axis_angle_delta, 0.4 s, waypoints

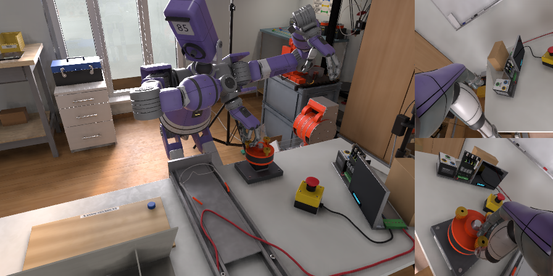R 423 45 135, -1 1 -100, 90 44 -1, 18, tips 15 30 125, 24 62 126, 7 64 125, -11 42 56. L 380 372 335, 0 0 -100, -94 -34 0, 96, tips 15 12 123, 21 -106 124, 4 -106 125, -13 -107 122. Base. Camera 1212 -469 688, -79 35 -50, 41 91 -1

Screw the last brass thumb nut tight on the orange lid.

right position: 0.1 0.0 0.0; rotation: -0.01 -0.01 -1.00 53.2; gripper: 0.3; thumb: 0.1 0.7 -0.2; index: -0.1 -0.4 -0.1; middle: 0.0 -0.4 -0.1; ring: 0.0 0.0 0.0
left position: 0.0 0.0 0.0
base: 0.0 0.0 0.0
